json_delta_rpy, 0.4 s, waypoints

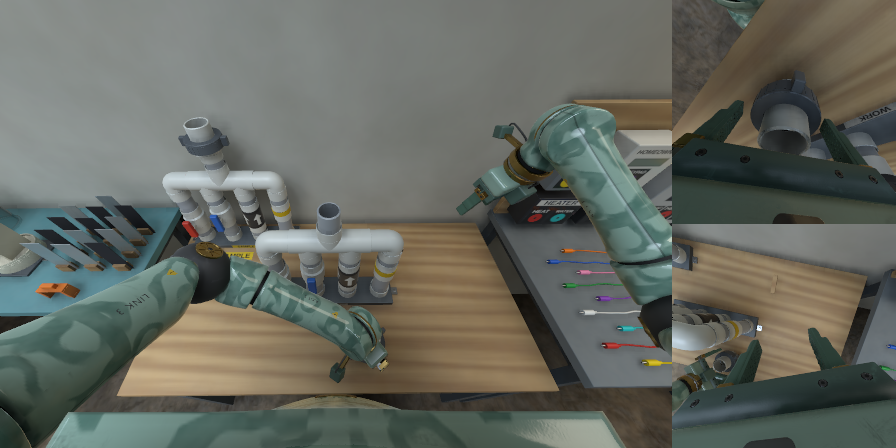R 498 -317 1071, 25 14 -96, 43 -90 -2, 66. L 278 -83 785, 15 -21 -97, 80 59 -1, 108. Base. Head 0 50. Camera 116 0 1457, 64 0 -77, 0 -100 0

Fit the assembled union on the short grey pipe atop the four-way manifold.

{"right": {"position": {"x": -0.1, "y": 0.0, "z": -0.1}}, "left": {"position": {"x": -0.4, "y": 0.2, "z": -8.8}, "grip": 0.65}, "base": {"forward": 0.0, "left": 0.1, "turn_left": 0.0}}
